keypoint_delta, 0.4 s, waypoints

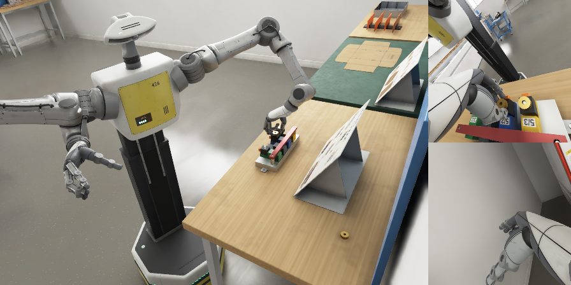R -351 508 620, 84 31 -44, -41 -17 -90, 104, tips 9 -10 133, 25 112 135, 7 113 135, -11 113 131. L 198 842 1238, 0 100 -1, 99 0 -12, 21, tips 15 -32 134, 26 -69 135, 7 -69 135, -11 -44 71. Base. Camera 935, -6 57 82, 99 11 0

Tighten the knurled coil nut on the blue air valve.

R499500499501499500501500500 L500499498472500486528501518t501485496i499506498m500505498r500500497 B500500500
